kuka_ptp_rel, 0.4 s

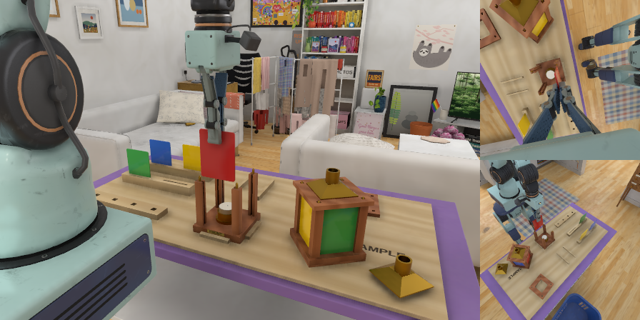R joints -13 5 -19 126 2 49 82, 380 -33 233, 0 0 -100, -100 -1 0, 2. Torso joints 403. Base. Camera -166 -337 406, 85 40 -34, 42 -91 0

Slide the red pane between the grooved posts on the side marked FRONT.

PTP_REL {A1 0.04, A2 0.90, A3 0.08, A4 0.78, A5 0.42, A6 -1.62, A7 0.22}
GRIP(0.1)
